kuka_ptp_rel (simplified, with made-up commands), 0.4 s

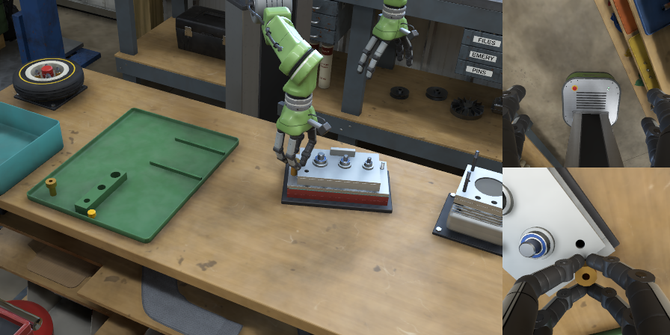R joints 22 18 43 34 140 118 -166, 569 -395 92, 0 0 -100, 24 -97 0, 1, tips 18 -9 147, 18 8 147, -18 7 147, -18 -7 147. L joints -26 -36 77 68 125 141 -118, 386 46 134, 0 0 -100, 0 -100 0, 126, tips 18 74 147, 18 -74 147, -18 -74 147, -18 74 147. Torso joints 791. Base. Camera 1544 -1164 984, -67 45 -60, 54 84 2

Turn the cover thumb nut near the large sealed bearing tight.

R: PTP_REL {A1 -0.29, A2 0.39, A3 -4.84, A4 6.75, A5 -1.74, A6 3.18, A7 47.09}
R: GRIP(0.0)
R: SET_thumb({thumb_x 0.3, thumb_y 28.4, thumb_z -19.9})
R: SET_index({index_x 0.0, index_y -36.6, index_z -30.9})
R: SET_middle({middle_x 0.0, middle_y -37.7, middle_z -31.4})
R: SET_ring({ring_x 0.0, ring_y 37.8, ring_z -31.4})
L: PTP_REL {A1 -0.05, A2 -0.39, A3 0.11, A4 0.36, A5 -0.02, A6 0.01, A7 0.03}
